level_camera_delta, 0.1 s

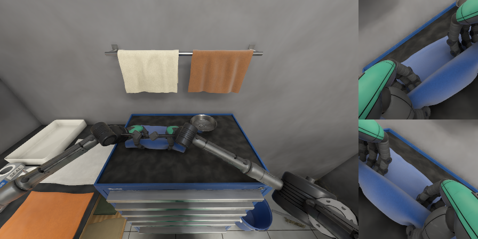R -51 447 389, -21 97 9, -18 -13 97, 36, tips 15 23 124, 21 71 126, 4 76 125, -13 68 121, -28 70 109. L -169 447 392, 21 97 9, -18 13 -97, 33, tips 15 -22 124, 21 -70 125, 4 -70 125, -12 -66 122, -28 -66 109. Base. Head 0 36. Camera 578, 0 61 79, 100 0 0

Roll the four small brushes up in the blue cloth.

R500500498500500500508t500493500i500507500m500503500r500510501l500508500 L499500497500500500509t500506500i500493500m500493500r500491500l500490501 B500500500 E499500
